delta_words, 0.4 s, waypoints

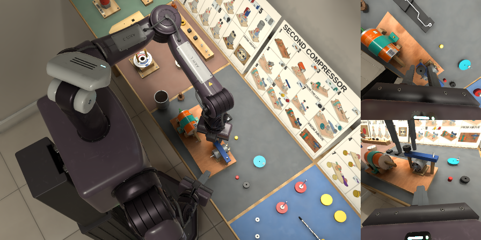R -3 1484 411, 43 51 74, 86 0 -50, 0. L 28 1420 528, 0 100 0, 94 0 -33, 32. Base. Camera 1516, -6 92 39, 100 7 0

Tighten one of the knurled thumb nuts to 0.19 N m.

R left 1 down 6 near 2 tipnear 1 tipleft 1 L right 0 ccw 50 B500500500
